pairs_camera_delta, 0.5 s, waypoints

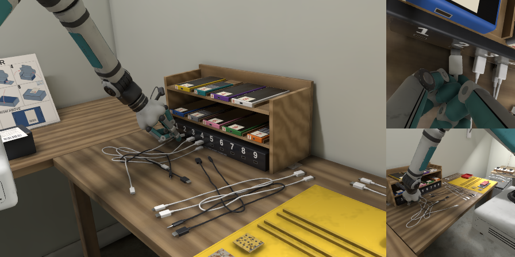R -61 27 1209, 64 65 42, 12 45 -88, 3, tips 0 -2 140, -21 7 91, 9 10 151, 13 5 115, 9 -6 116. Base. Camera 459, -7 -94 -34

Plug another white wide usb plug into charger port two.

position x=+3 y=-1 z=+2 thumb thumb_x=+0 thumb_y=-4 thumb_z=+1 index index_x=+0 index_y=-1 index_z=+3 middle middle_x=-1 middle_y=-1 middle_z=-2 ring ring_x=-1 ring_y=-5 ring_z=-4 little little_x=+3 little_y=+2 little_z=-5 | base forward=+0 left=+0 turn_left=+0.0
